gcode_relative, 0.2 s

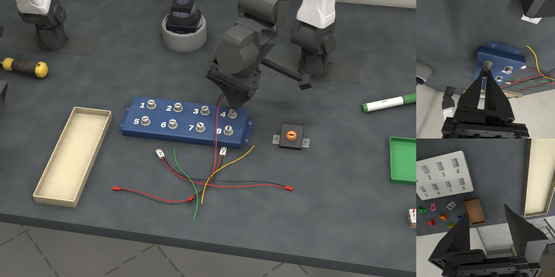R 396 -295 116, -1 0 -100, 1 100 0, 75. L 251 162 52, -3 -47 -88, 100 1 -4, 10. Camera 1236 325 1000, -67 -15 -72, -19 98 -3

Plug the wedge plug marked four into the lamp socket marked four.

T2 G91 G1 X3.1 Y-0.7 Z-0.2 A0.1 B-0.2 C-0.2 S0.0
